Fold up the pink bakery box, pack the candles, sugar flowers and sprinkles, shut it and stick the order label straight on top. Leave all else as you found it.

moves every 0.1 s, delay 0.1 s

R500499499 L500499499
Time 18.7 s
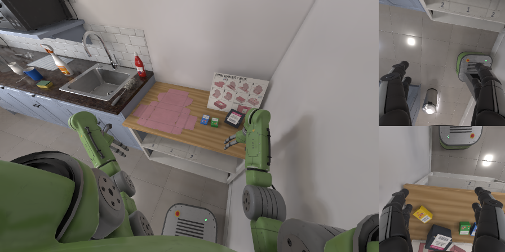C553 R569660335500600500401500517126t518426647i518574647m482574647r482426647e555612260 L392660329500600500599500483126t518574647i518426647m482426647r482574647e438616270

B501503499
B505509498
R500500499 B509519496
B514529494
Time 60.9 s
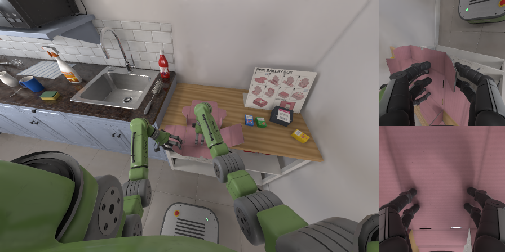C553 R517680365499600500490500401100t519442647i518558647m482555647r482443647e536618291 L482668341567574493426567508044t518530647i518470647m482470647r482531646e451631269

Rm500498501 L527484497500500506500
L529489497500500506500
Rm500499501 L531497496501500507500t500499500r500498501
Rr500506501 L531503496501500508500
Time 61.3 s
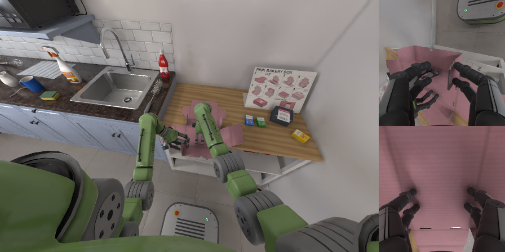C553 R517680365499600500490500401099t519442647i518558647m482556647r482443647e536618291 L494664340559580494420559509044t519530646i518470647m482470647r482531647e454630268

Rm500500501 L530509496501500509500
L527514497501500509500
Rr500505501 L523519497501500508500
Ri500494501m500501500 L517521498501500507500r500498499
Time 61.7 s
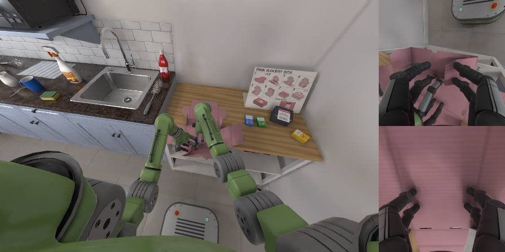C553 R516680365499600500490500401099t519442647i518557647m482556647r482443647e536618291 L504669338548588495413548509043t519530646i518470647m482470647r482530647e457632269

L511519499501500506500
Rm500502500 L507516499501500505500
Ri500495501r500504501 L504509499r500501500
Rm500503500 L501504499t500501500
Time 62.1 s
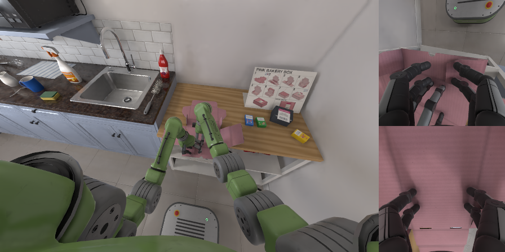C553 R517680365499600500490500401099t519442647i518557647m482556647r482443647e536618291 L507675338542591496410542510043t519529646i518470647m482470647r482527646e459633269

Lr500503501
Ri500496500m500504499
L499500499499500499500r500504501
Rr500503500 L493487500499500495500r500505502
Rm500504500 L484473501499500491500e494497501
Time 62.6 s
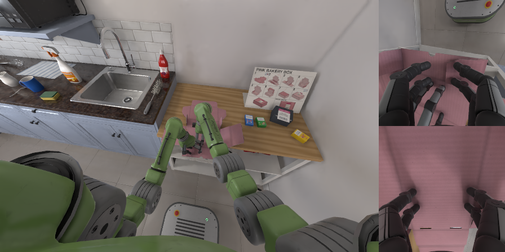C553 R516680365499600500489500401099t519442647i518557646m482557647r482443647e536618291 L507675338542590496410543510044t519530646i518470647m482470647r482528646e458633268

Ri500496501m500504500 L469469503499501489500r500504501
L456475504498501488500r500501500
Rr500502501 L448485505499500487500r500499499
L445495505500500488500r500498499
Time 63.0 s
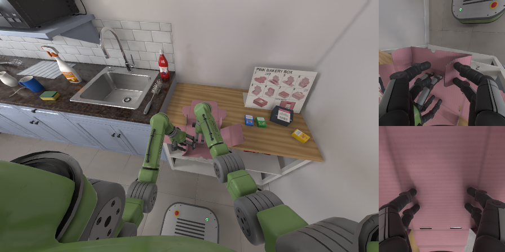C553 R516679365499600500489500401099t519442647i518557646m482557647r482443646e536618291 L493663339557582494418557509044t519530646i518470647m482470647r482532647e453630268

Rm500504500 L446507503501501489500
Ri500497501r500502501 L451518502503501490500
L464534500507500494500
L479546498512500499500
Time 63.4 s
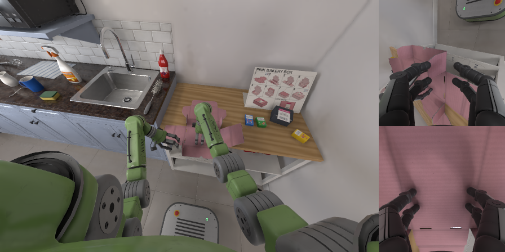C553 R517679365499600500490500401099t519442647i518557646m482559647r482443646e536618291 L472668341569572497429569512044t519530646i518470647m482470647r482530646e448632268

Rr500501502 L489549499515500502500
Ri500497502 L494546502517499502500
Rr500501501 L497538507519498502500
Ri500498502m500499500 L500529511520498502500
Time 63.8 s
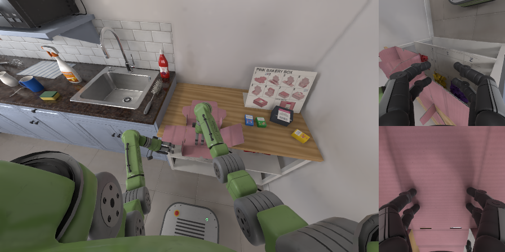C553 R517679365499600501490500401098t519442647i518557647m482561647r482443647e536618291 L467687342569571512429565526044t519530646i518470647m482470647r482530646e450640261

Ri500499501m500498500r500501500 L502519513521498502500
Rm500497500 L502512512520498501500
L502506510519498501500
Rr500499500 L502503510518498501500
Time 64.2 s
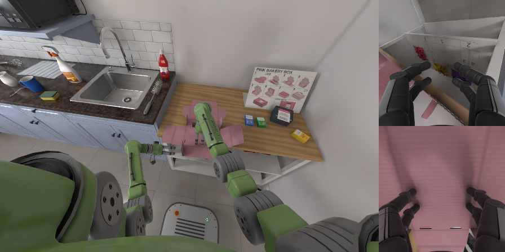C553 R517679365500600500490500401099t519442647i518557647m482559647r482443647e536618291 L468694347568566533427555541044t519530646i518470647m482470647r482530646e452643254

Ri500499501 L502502509518498501500
L502502509518498500500
Ri500500501 L502501509518498500500
L501499509516498500500
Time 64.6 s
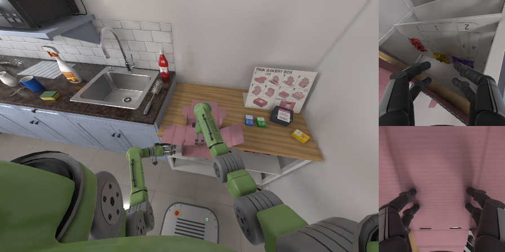C553 R517679365500600500490500401099t519442647i518557647m482558647r482443647e536617291 L468695352567555550426542552044t519530646i518470647m482470647r482530646e454644250

Ri500501500 L500490506508499500500
Rr500499500 L499480503499500500500
L502474501493502499500
L506473501491503498500
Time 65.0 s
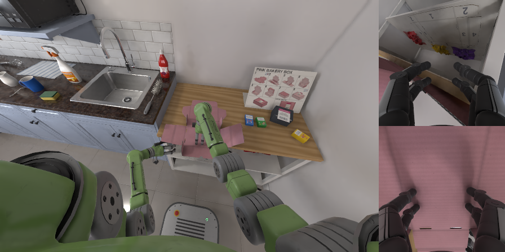C553 R517679365500600500489500401099t519442647i518557647m482558647r482443647e536618291 L468690354566551555425538555044t519530646i518470647m482469647r482530646e454643249

Rr500499500 L510474501490503498500
Ri500502500 L512476501488503498500
L516478500487503498500
L518481500487502498500
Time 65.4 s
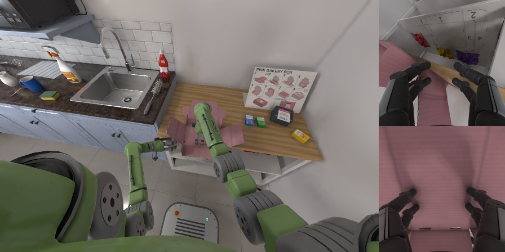C553 R517679365500600500489500401098t519442647i518557646m482558647r482442646e536618291 L472680354570557544429548552044t519530646i518470647m482471647r482530646e452642254

Rr500499501 L518487499489501499500
Ri500503501 L515492499491501500500m500498500
Rr500498501 L514494498493501501500
L513495498494500501500m500497500
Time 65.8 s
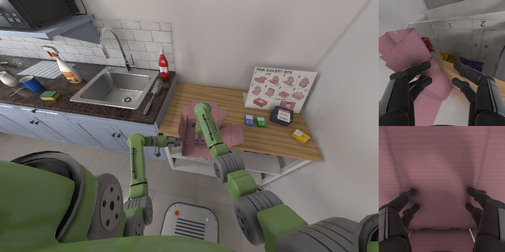C553 R517679365500600500489500401099t519442647i518557646m482558646r482443647e536618291 L479675353571562534430555545044t519530646i518470647m482472646r482530646e452641257

L508497499496500500500
L503499500498500500500m500496500
Ri500504500 L501500500
Rr500497500
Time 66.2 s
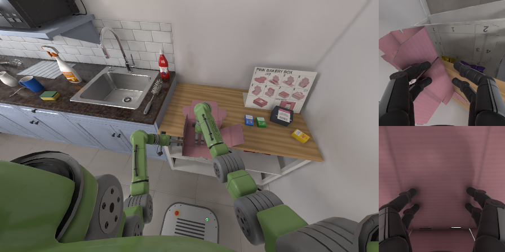C553 R517679365500600500489500401099t519442647i518557647m482558647r482443647e536618291 L481674353571564531430557542044t519530646i518470647m482471646r482530646e452640258

L499501499t500498500i500503500m500501500r500497500
R502511495 L488506500500501498500t500496500i500505500m500504500r500495500
R502512495i500505499r500497499 L476512500499502497500t500496500
L473518497498503496500t500496500i500505500m500504500r500495500
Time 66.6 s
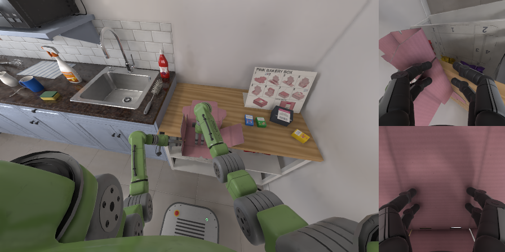C553 R516679366500600500489500401099t519442647i518557647m482558647r482443647e536618291 L476677353573562530432559543037t519527646i518474647m482474646r482527646e451640260

R502512496i500505500 L478519492495503497500t500499500i500501500m500501500r500499500
Ri500505500r500496500 L488511483486501500500t500491498i500514496m500513497r500486496
R502512495 L497497476477500503500t500479493i500529488m500529489r500471488
L504480475474500507500t500470487i500540478m500540479r500460479
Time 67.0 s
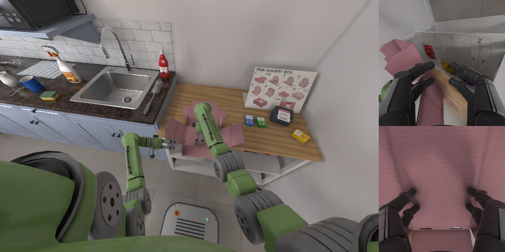C553 R517680366500600500489500401100t519442647i518558646m482559646r482443646e536617291 L470681346574565517434568533014t519517644i518487643m482486643r482513643e449639263

Rr500495500 L509466479475499511500t500506503i500490504m500491504r500510504
L513455483476499514500
Rr500494500 L516453487478499515500t500514505i500479508m500482506
Rm500498501 L519463494487499516500
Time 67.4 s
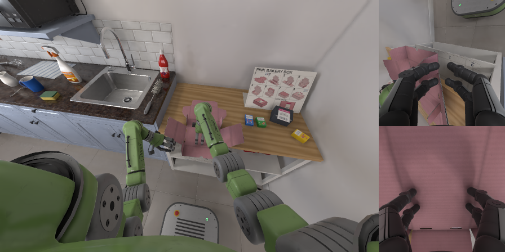C553 R517680366500600500489500401100t519442647i518558646m482559646r482443646e536617291 L474665338561579494422562509025t519521647i518481646m482480646r482520646e450630268

L522478501496500517500m500497500
L525490505501501517500i500499500r500501500
Ri500505501r500494500 L526496508503501516500e511495507
L526499509505501515500e512497507
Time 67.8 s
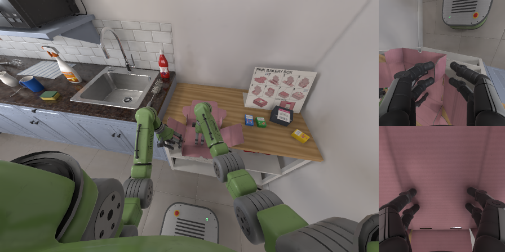C553 R517680366499600500489500401099t519442647i518558646m482559647r482442647e536617291 L483660340541591492409541508030t519523647i518477647m482477646r482523647e454625271

Rr500494500 L524499509506501515500e512498507
Rm500498500 L516499505504500509500
Rm500498500
Rr500496500 L501500500500500500500
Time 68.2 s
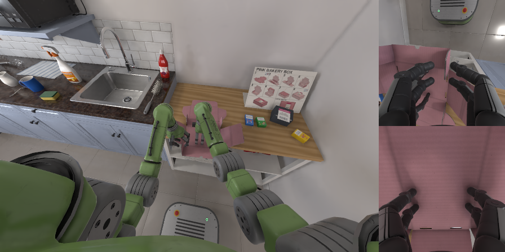C553 R516679366500600500490500401100t519442647i518558647m482557647r482441647e536617291 L489660342528596497404528511030t519523647i518477647m482477646r482523647e457625273

Ri500505500m500501500 L500500500
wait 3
Ri500505499r500497499
L501501501
hold
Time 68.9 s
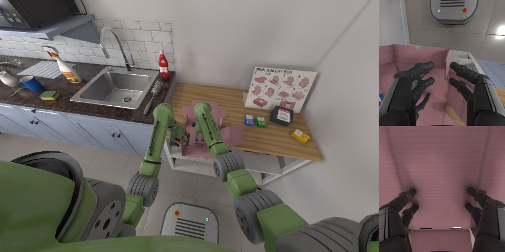C553 R517679366500600500490500401100t519442647i518558647m482558647r482441647e536617291 L489660342528596497405528511030t519523647i518477647m482477646r482523647e457625273

Rm500501500
Rr500498500
R502512494
Rt500499500i500504500m500501500 L500503500
L501508501
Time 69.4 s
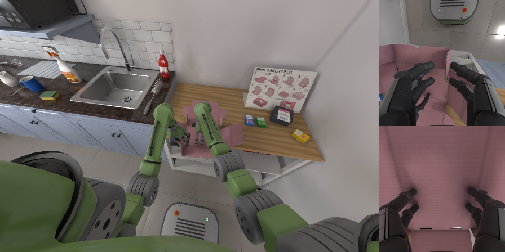C553 R517679366499600500490500401100t519442647i518558646m482558647r482441646e536617291 L489660342528596497405528511030t519523647i518477647m482477646r482523647e457625273

L501514501
Rr500499501 L501518500
L500516500
hold
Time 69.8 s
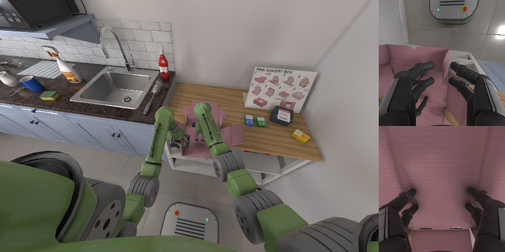C553 R517679366499600500490500401101t519442647i518558646m482558647r482441647e536617291 L489667343528596497405528511030t519523647i518477647m482477646r482523647e457628272

L501502500
Rr500499500
Rr500500501
Rr500500501 Lt500483499i500513498m500492500r500508500
